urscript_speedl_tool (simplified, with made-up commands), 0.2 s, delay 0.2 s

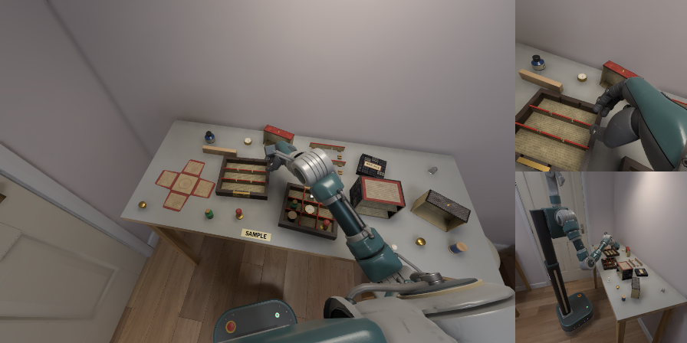R 36 573 419, -46 88 11, 14 -6 99, 19, tips 15 30 124, 24 64 125, 7 64 125, -10 40 66, -22 39 59. Base. Camera 667, 0 83 56, 100 0 0

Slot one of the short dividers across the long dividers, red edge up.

speedl(in_tool([-0.182, 0.092, -0.092, 0.00, -0.12, 0.13]), a=5)
rq_move(206)
set_thumb([0.000, 0.000, 0.000])
set_index([0.000, 0.000, 0.000])
set_middle([0.000, 0.000, 0.000])
set_ring([0.000, 0.000, 0.000])
set_little([0.000, 0.000, 0.000])
set_base([0.000, 0.000, 0.00])
